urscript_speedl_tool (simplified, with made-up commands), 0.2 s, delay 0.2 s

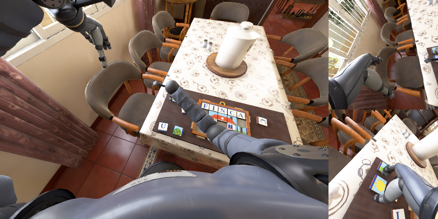R 65 608 499, 0 100 0, 37 0 93, 70, tips 15 4 124, 24 89 125, 7 90 125, -10 40 66, -21 40 60. L -215 233 388, 0 100 0, 18 0 -98, 96, tips 15 12 123, 21 -106 124, 4 -106 125, -13 -107 122, -28 -104 102. Base. Camera 653, 0 84 54, 100 0 0

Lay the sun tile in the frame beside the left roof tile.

right: speedl(in_tool([-0.003, 0.002, 0.008, 0.00, 0.00, 0.00]), a=5)
right: rq_move(78)
right: set_thumb([0.000, 0.021, 0.000])
right: set_index([-0.005, -0.011, 0.000])
right: set_middle([0.000, -0.009, 0.000])
right: set_ring([0.000, 0.000, 0.000])
right: set_little([0.000, 0.000, 0.000])
left: speedl(in_tool([0.000, 0.000, 0.000, 0.00, 0.00, 0.00]), a=5)
left: rq_move(0)
left: set_thumb([0.000, 0.000, 0.000])
left: set_index([0.000, 0.000, 0.000])
left: set_middle([0.000, 0.000, 0.000])
left: set_ring([0.000, 0.000, 0.000])
left: set_little([0.000, 0.000, 0.000])
set_base([0.000, 0.000, 0.00])
